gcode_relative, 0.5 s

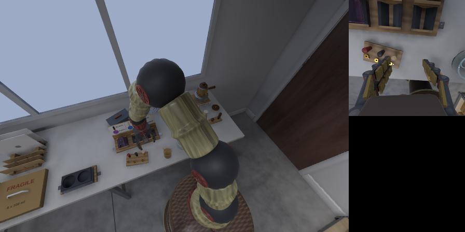R 487 159 971, -4 -1 -100, 8 -100 1, 80. Base. Camera 45 164 1807, 55 -25 -80, -41 -91 0

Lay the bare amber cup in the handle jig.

G91 G1 X-26.3 Y-45.0 Z-6.1 A-4.3 B19.1 C3.3 S80.3
